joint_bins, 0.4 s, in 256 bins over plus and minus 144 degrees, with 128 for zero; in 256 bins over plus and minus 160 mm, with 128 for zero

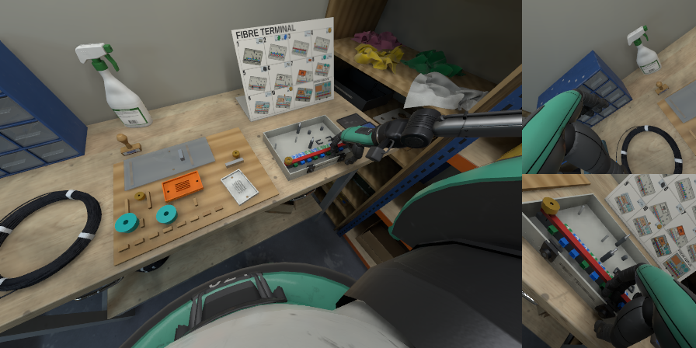R joints 26 111 -55 126 64 -17 24, 368 -394 937, 5 -7 -100, 95 31 3, 35, tips 15 22 124, 24 71 125, 6 74 125, -10 41 65, -21 39 60. L joints 93 86 -41 117 89 -105 37, 360 378 1302, 0 -1 -100, -99 -16 0, 96, tips 15 12 123, 21 -106 124, 4 -106 125, -13 -107 122, -28 -104 102. Torso joints 319. Base. Head -18 52. Camera 94 -23 1365, 54 -19 -82, -30 -95 2

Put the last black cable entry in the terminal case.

127 134 133 130 140 128 121 155 128 118 128 128 138 128 128 136 127 128 127 129 128 128 128 128 128 128 128 128 128 128 255 128 128 128 128 128 128 128 128 128 128 128 128 128 128 128 128 128 128 128 128 128
